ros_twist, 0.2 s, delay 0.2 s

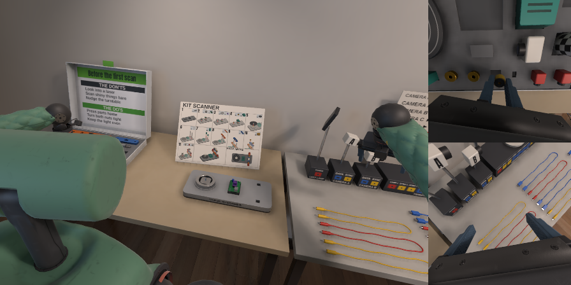R 653 -709 256, 32 -35 -88, -53 -84 14, 110. L 591 489 75, 0 0 -100, -24 -97 0, 23. Base. Camera -105 -267 679, 85 16 -50, 21 -98 6

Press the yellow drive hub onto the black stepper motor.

right_twist: {linear: {x: 0.001, y: -0.002, z: -0.002}, angular: {x: 0.00, y: 0.00, z: 0.00}}
right_gripper: {position: 0.110}
left_twist: {linear: {x: 0.026, y: -0.246, z: 0.012}, angular: {x: 0.01, y: 0.00, z: 0.18}}
left_gripper: {position: 0.015}
cmd_vel: {linear: {x: 0.000, y: 0.000}, angular: {z: 0.00}}
